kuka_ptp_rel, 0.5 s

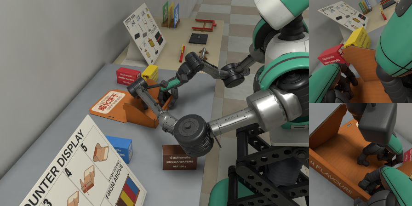R joints 38 22 -42 124 13 -104 54, 453 -52 22, -9 6 -99, 99 -7 -9, 6, tips 16 45 121, 22 66 125, 5 66 125, -12 64 122, -26 63 109. L joints 72 21 -69 75 90 -47 -28, 569 -79 8, -3 -27 -96, -37 90 -24, 31, tips 17 -14 107, 16 -77 108, 6 -44 74, -10 -41 66, -21 -39 60. Torso joints 189. Base. Camera 271 911 683, 21 -81 -55, -97 -24 -1

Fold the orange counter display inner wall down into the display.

R: PTP_REL {A1 -0.36, A2 0.37, A3 -0.48, A4 1.14, A5 -0.89, A6 0.11, A7 0.31}
R: GRIP(0.4)
R: SET_thumb({thumb_x 0.3, thumb_y 3.4, thumb_z -2.2})
R: SET_index({index_x -0.6, index_y 0.7, index_z 0.8})
R: SET_middle({middle_x 0.1, middle_y 1.2, middle_z 1.4})
R: SET_ring({ring_x -0.4, ring_y 1.1, ring_z 0.9})
R: SET_little({little_x 0.3, little_y -2.1, little_z -0.1})
L: SET_thumb({thumb_x -1.1, thumb_y -1.8, thumb_z -1.2})
